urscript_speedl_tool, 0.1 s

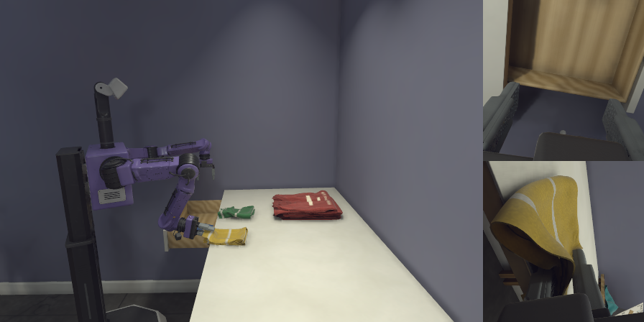R -160 623 1368, 97 23 -11, 23 -97 -2, 20. L -247 524 1965, 0 100 -8, -100 0 2, 89. Base. Camera 1456, -1 21 98, 100 3 0

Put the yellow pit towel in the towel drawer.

speedl(in_tool([-0.008, -0.024, 0.002, 0.00, 0.00, 0.00]), a=5) # right
rq_move(227) # right
speedl(in_tool([0.000, 0.000, 0.000, 0.00, 0.00, 0.00]), a=5) # left
rq_move(14) # left
set_base([0.000, 0.000, 0.00])
